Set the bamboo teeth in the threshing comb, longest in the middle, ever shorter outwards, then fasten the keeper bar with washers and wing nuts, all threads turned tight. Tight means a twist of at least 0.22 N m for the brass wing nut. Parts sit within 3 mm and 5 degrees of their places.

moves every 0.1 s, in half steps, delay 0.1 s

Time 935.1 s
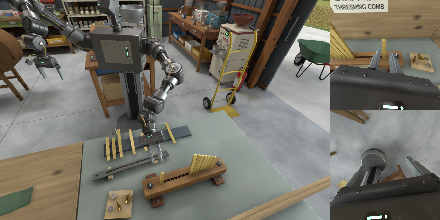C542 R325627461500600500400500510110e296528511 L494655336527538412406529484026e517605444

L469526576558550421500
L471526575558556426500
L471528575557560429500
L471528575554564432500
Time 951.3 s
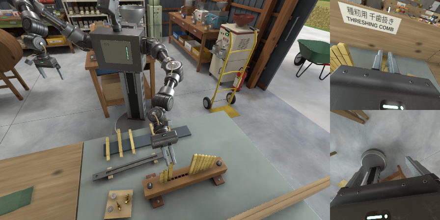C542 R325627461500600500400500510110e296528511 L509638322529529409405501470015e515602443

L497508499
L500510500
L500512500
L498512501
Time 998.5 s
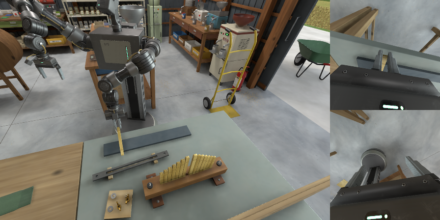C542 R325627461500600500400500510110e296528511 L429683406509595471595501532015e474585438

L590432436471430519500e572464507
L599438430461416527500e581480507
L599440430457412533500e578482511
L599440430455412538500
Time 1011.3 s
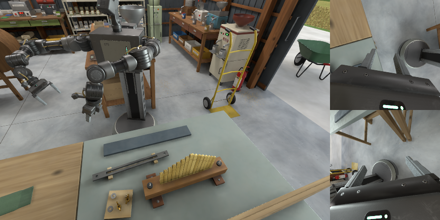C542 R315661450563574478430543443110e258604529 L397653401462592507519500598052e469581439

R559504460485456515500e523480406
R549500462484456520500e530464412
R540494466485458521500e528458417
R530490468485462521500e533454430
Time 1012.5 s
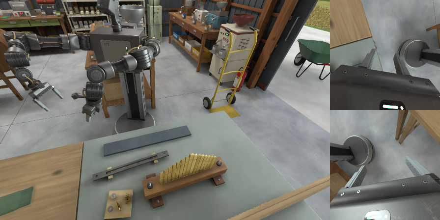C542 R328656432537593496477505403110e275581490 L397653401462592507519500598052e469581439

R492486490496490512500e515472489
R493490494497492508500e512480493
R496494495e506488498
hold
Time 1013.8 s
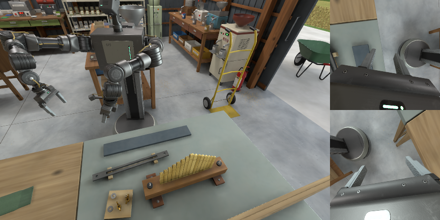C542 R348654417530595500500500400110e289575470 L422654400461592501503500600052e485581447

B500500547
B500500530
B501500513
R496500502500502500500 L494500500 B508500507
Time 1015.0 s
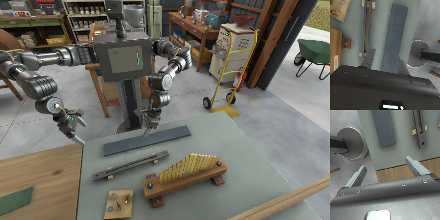C542 R403654367528596509530500405110e331574402 L479653374463592489472500596052e524581441

B546502534
B535501527
R496496506 L496496506 B522501515
R490494508
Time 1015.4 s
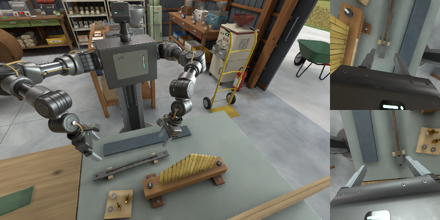C542 R426654348527596512539501408110e353575374 L501654362463592486463499593052e540581433

L490494506
hold
hold
hold
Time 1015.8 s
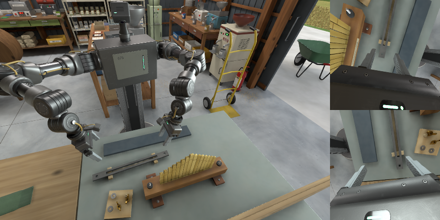C542 R425653349527596511539500408110e354574372 L500653362464592486463500593052e541581432

hold
hold
hold
R498512494500500500460 L496512502
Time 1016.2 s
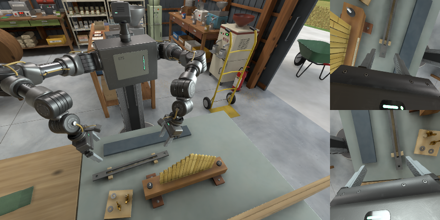C542 R426654348527596512539500408110e354575371 L500654362464592486463500593052e541581432

R499532483501500497460 L498532501
R497562467502502495460 L496564500
R493586453502504490460 L493586499500502500500
R492600445504504490467 L489604500
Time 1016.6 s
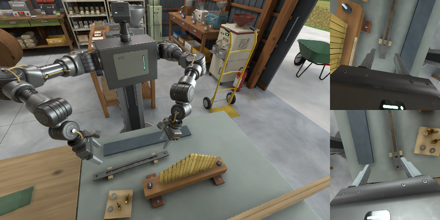C542 R425662344529595512538500408077e355578370 L500662362464592486463500593052e541585432

R493598447504504488500 L491600499
R494576459503504492500 L494578502
R496550474500502496500 L496548502
R499522487 L497522503
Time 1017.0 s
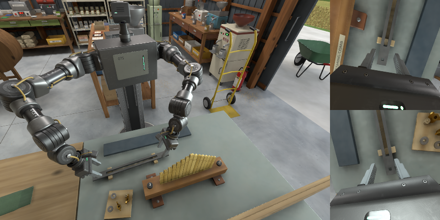C542 R424679335536592515536501407052e358591368 L498679362464592487464499593052e540598430

R498508496 L499506503
hold
hold
hold
R503512497 L501512497
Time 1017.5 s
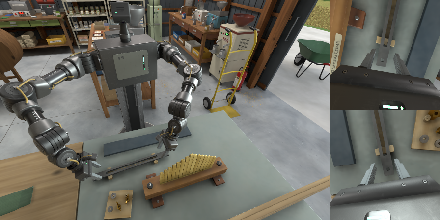C542 R423681334536592514536500407052e359593367 L498681362464592486464500593052e539600430

R504522494e511510495 L500524496
R502532495e516512498 L500532496
R501530497 L501528497
R500522500 L500520500
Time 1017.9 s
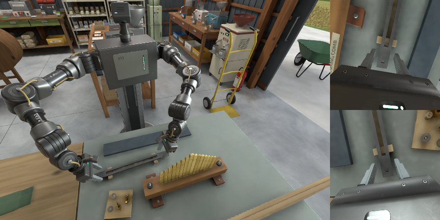C542 R424685333536592514536500407052e360594367 L498685361464592486464500593052e538602429

R498512501500500500460 L500512500500500500460
R500504500500500500460 L500504500500500500460
R500500500500500500460 L500502500500500500460
R500500500500500500465 L500500500500500500460
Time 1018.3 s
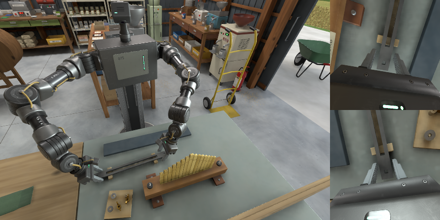C542 R424688333536592514536500407035e361596366 L498688361464592486464500593044e537604429

L500500500498500501468
hold
R501498502 L500498500
R501490502 L500490500
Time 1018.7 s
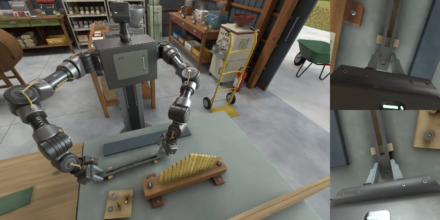C542 R424688333536592514536500407032e361596366 L498688361463592486464500593032e537604429

R501476502 L500478500
R501452502 L501452502
R499428507499502498500 L500428506
R492406523500504500500 L496404512499504498500e520430507
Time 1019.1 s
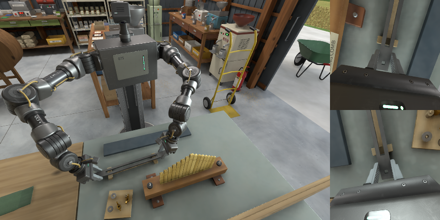C542 R424684333536592514536500407032e360594367 L498684361463592486464500593032e538602430

R488390540502508499500 L495390519500508500500
R483386557502510499500e435444531 L493386531500510500500
R480388571502512499500e429446538 L490390539500512500500
R479392578502512499500 L489394546500512500500
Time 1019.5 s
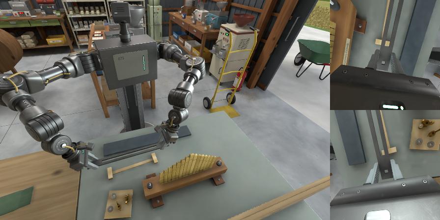C542 R422665339536592512532500405032e351584371 L497664364463592488468500595032e542588432

R477392581501512497500 L488396548500512500500
R477392581501512497500 L487396547501512502500
R477394581501512497500 L487398547501512502500
R480400576501510497500 L486402545501512502500
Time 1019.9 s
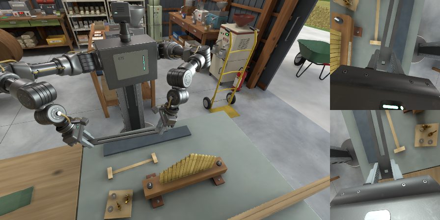C542 R417644354537593508523499403032e338576379 L495644373463592490476501597032e547575437

R482410566501508497500e465468536 L487412542500510500500
R488432548 L491432534
R493454531502502499500 L495456524
R497478514 L498480512
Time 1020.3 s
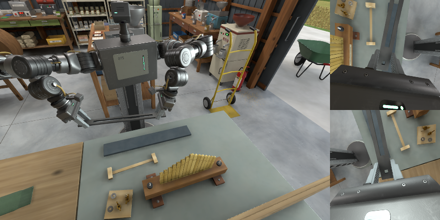C542 R414627367538592506517499402032e330570386 L492627381462592492482501598032e548564442

hold
hold
hold
hold
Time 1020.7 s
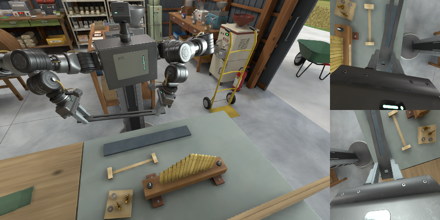C542 R414625369538592506517500401032e330569387 L492625383462592493482500598032e549563442

hold
R501496502501500497500
R501496502
hold
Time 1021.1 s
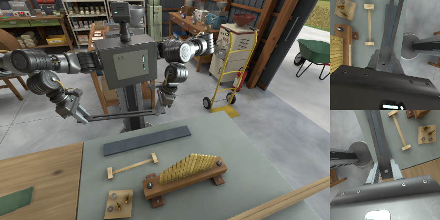C542 R413625369538592506517500401032e330569387 L492624383462592493483500598032e549563442

hold
L501496502
R502490504e498494501 L501490502e499488503
R501478502e498482501 L501480502e499476503
R501462502e498466501 L501464502e501462502
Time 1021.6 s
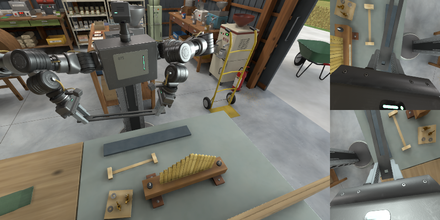C542 R414624369538592506517500401032e330568387 L492624383462592493483500598032e548562443

R501450502e498456501 L499452503e500452500
R502440504503500497500e499448503 L501440502e496444502
R499438503e499450503 L499440503e496446502
R499444503e498452501 L500444500e498448501
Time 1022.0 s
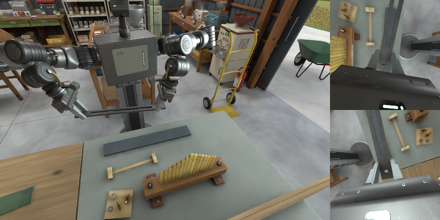C542 R414615369538592507517500401032e330560387 L492616383462592493483500598032e548554443

R501448502e498454501 L500448500e500450500
R501450502e498454501 L500452500e500452500
R501450502e500454500 L501452502e503454501
R501450502e500454500 L501452502e501454502
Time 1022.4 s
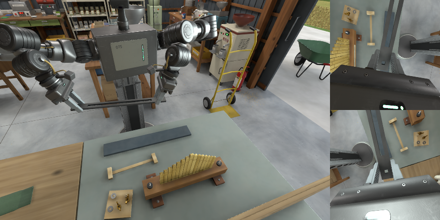C542 R414605369538592507517500401032e330550387 L492605383462592494483500598032e548544443

R501452502e500458500 L501454502e501454502
R499454503e500458500 L500454500e500456500
R499454503e498458501 L500454500e500456500
R501454502e498458501 L500456500e500456500
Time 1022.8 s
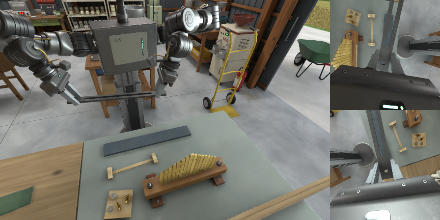C542 R414596369538592507517500401032e330541387 L492596383462592493483500598032e548535443

R501458502e499460498 L501460502e503458501
R501468502e499464498 L501470502e504464500
R501482502e497482499 L501482502
hold
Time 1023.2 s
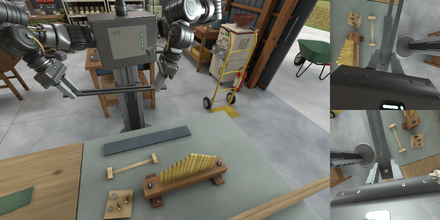C542 R414588369538592507517500401032e330533387 L492588383462592493483500598032e548527443

hold
hold
hold
hold
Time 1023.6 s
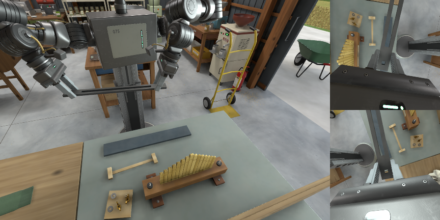C542 R414588369538592507517500401032e330533387 L492588383462592494482500598032e548526443

B500500502
B500500509
B500500521
R503496503 L503498501 B500500534
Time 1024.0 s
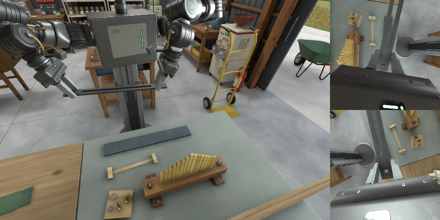C542 R414588369538592507518500402032e331533386 L492588383462592493482500598032e549526444

B500500545
R508494503 L508498503 B500500555
B500500563
R503496503 B500500570
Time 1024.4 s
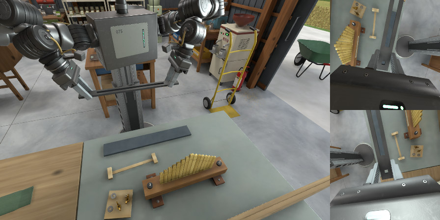C542 R432588367537592512530500405032e347532373 L508588391463592488469500595032e556526459

B499500574
B499500576
B499500578
L500496504 B499500576
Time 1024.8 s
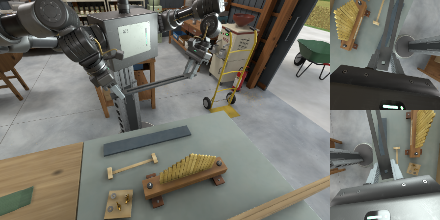C542 R462588369533592520551500414032e377532357 L531588410466592481449500586032e563526486

B499500573
R499496503 B499500567
L498498501 B499500559
B499500550
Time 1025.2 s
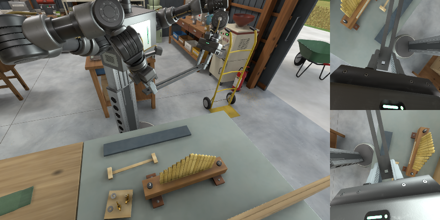C542 R491588379528592527568500427032e411532348 L549588433471592474432500573032e563526514

R496496500 B500500540
R496496500 B500500527
L497498497 B499500515
R495498498 L496498495 B501500502
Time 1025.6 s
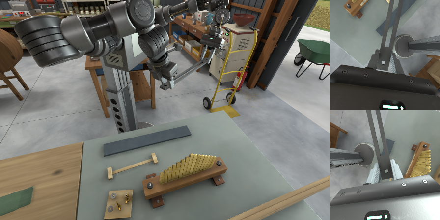C542 R506588387525592530577500436032e430532346 L557588448475592470423500564032e561526530

B509500490
B521500477
R503500497 B532499462
L512504493498502501500 B542498448
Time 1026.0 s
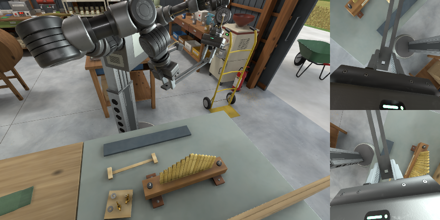C542 R506587385526592529576500435032e432533344 L558587445475592470424500565032e565526527

L507504491 B550497440
B558496434
R494498496 B563495429
L497496497 B565495427
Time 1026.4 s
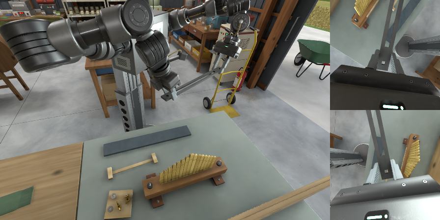C542 R507588365530592525564500424032e425533338 L567588416470592475435500576032e586526496

B566494427
B564495431
B561495436
B556496442
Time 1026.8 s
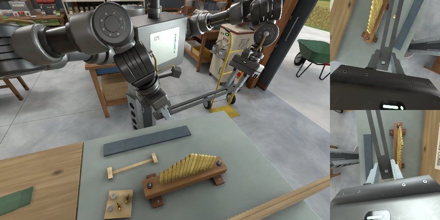C542 R500588339534592518547500412032e415533331 L571588377465592482453500588032e605526451

B548496450
R498496505 L498496505 B538497462
B528498473
B517498486
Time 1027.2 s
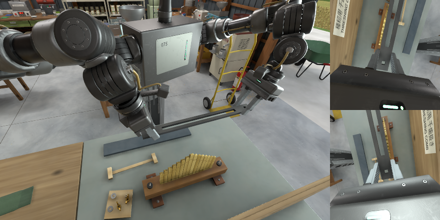C542 R492588321537592513532501405032e406533327 L568588346463592488468499595032e614526416

R502492510 L503494512
R503492512
hold
hold
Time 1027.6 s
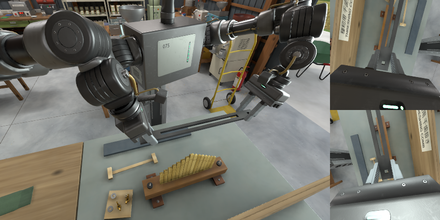C542 R492588318537592512530500405032e407533325 L568588342463592488470500595032e616526410

hold
hold
hold
hold
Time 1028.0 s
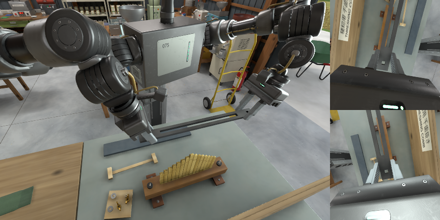C542 R492588318537592512530500405032e406533325 L567588342463592488470500595032e616526410

hold
hold
hold
R499506498 L499506498 B500500500
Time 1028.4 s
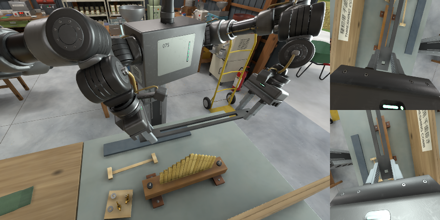C542 R492588319537592512530500405032e406533325 L568588343463592488470500595032e616526410

R498516501 L500516500
R499530503 L499532503
R499542503 L499542503
R498550501 L499550503
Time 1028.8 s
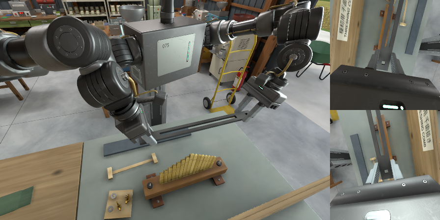C542 R492590318537592512530500405032e406534325 L567590342463592488470500595032e617528409

R497552499 L498552501
R497554499 L497552499
R496554502 L498552501
R496552502 L497552503498502501500
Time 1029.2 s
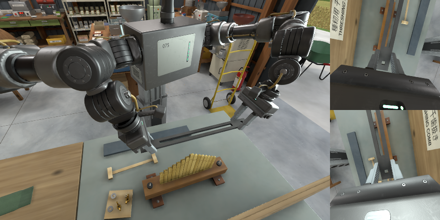C542 R491602318537592512530500405032e405540324 L567602342463592488470500595032e619535408

R499552503504500498500 L497552503
R499552503e501518497 L499552503
R500552500 L500550500498502501500
R498552501 L498552501
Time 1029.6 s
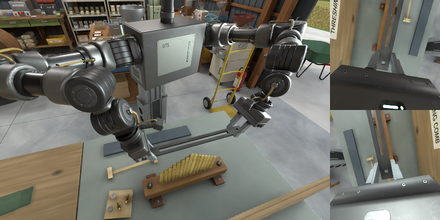C542 R491613318537592513530501405032e405545323 L567613343463592489470499595032e620542406

R498550501 L498550501
R499550503 L499550503
R501546502 L501546502e501526497
R501534502 L501536502
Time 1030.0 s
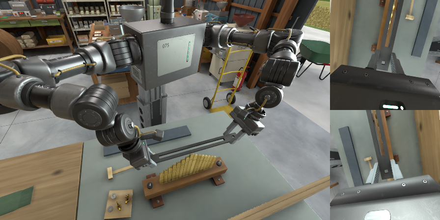C542 R491624318538592513530501405032e405549322 L566623342463592489470499595032e620549405

R501522502 L501524502
R501512502 L499512503
R499506503 L499506503
hold
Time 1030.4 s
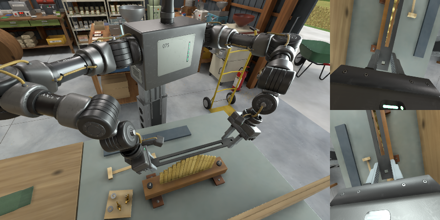C542 R491630318537592513530501405032e406551321 L567629342463592489470499595032e620553405

hold
hold
R504498500 L504496498
R506498500 L506496500
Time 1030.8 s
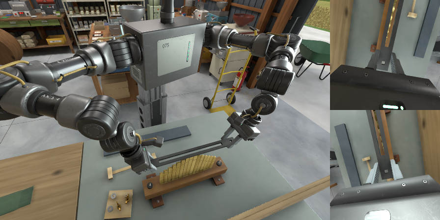C542 R491630318538592513530501405032e406552321 L566630343463592489470499595032e620553404

R506498500
L503498501
hold
hold
hold
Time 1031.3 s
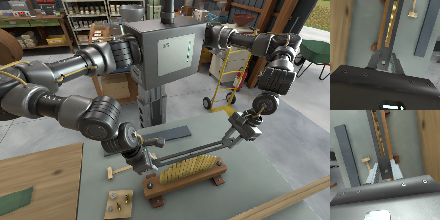C542 R492630318538592513530501405032e407552320 L567630342463592489470499595032e620553405

hold
L498500501
R498502501 L498504501
R498506501 L498506501
R499508503 L498508501
R501508502 L500510500
